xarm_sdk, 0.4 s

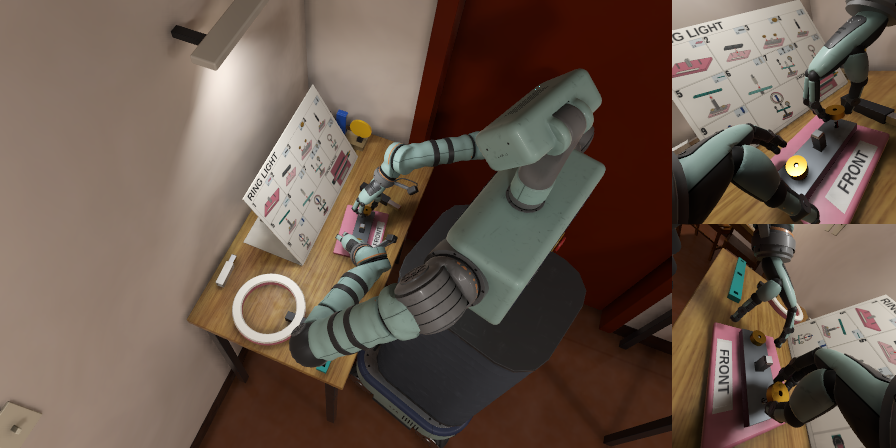R 372 -56 63, 1 1 -100, 38 92 1, 20, tips 12 23 104, 20 56 105, 5 56 105. L 328 45 48, 3 -42 -91, -100 -8 0, 77, tips 13 5 105, 20 -84 105, 5 -84 106. Base. Camera -49 609 1364, 31 -38 -87, -77 -64 1
right.set_servo_cartesian([372.3, -56.0, 63.3, 179.5, 0.3, 157.6])
right.set_gripper_position(215)
right.move_thumb(12.3, 23.1, 104.3)
right.move_index(20.2, 55.8, 105.2)
right.move_middle(4.6, 56.3, 105.1)
left.set_servo_cartesian([327.6, 45.1, 48.0, -180.0, -25.1, -85.4])
left.set_gripper_position(809)
left.move_thumb(12.7, 5.5, 104.6)
left.move_index(20.0, -83.7, 105.5)
left.move_middle(5.0, -83.9, 105.6)
base.move(0.0, 0.0, 0.0)

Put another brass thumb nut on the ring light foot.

right.set_servo_cartesian([373.1, -57.1, 61.9, 179.4, 0.7, 157.6])
right.set_gripper_position(62)
right.move_thumb(13.2, 38.1, 100.1)
right.move_index(19.0, 47.8, 103.1)
right.move_middle(4.5, 49.4, 102.8)
left.set_servo_cartesian([327.4, 45.2, 40.7, -180.0, -25.0, -85.4])
left.set_gripper_position(806)
left.move_thumb(12.8, 4.6, 104.6)
left.move_index(19.9, -82.8, 105.4)
left.move_middle(4.9, -83.5, 105.5)
